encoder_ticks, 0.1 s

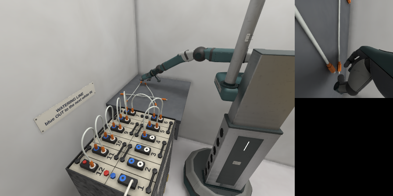R joints -67 86 39 1 -57, 400 751 878, 64 22 -73, -33 94 0, 14, tips 18 26 107, 17 67 108, 7 44 74. Torso joints 745. Base. Camera -823 465 1479, 82 18 -54, 21 -98 -1
1285,3024,2496,2055,1396,14,18,26,107,17,67,108,7,44,74,745,0,0,2048

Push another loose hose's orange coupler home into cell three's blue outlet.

1285,3041,2479,2055,1397,14,18,26,107,17,67,108,7,44,74,744,0,0,2048
